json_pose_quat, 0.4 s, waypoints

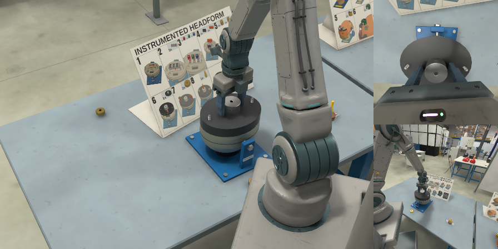R 284 -312 177, 0 0 -100, -56 -83 0, 66. Base. Camera 82 771 1079, 22 -71 -66, -95 -30 1
{"arm": {"position": [0.284, -0.312, 0.177], "rotation": [0.000, 0.956, -0.293, -0.001], "gripper": 0.066}, "base": [0.000, 0.000, 0.000]}

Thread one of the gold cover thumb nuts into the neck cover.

{"arm": {"position": [0.284, -0.312, 0.236]}}
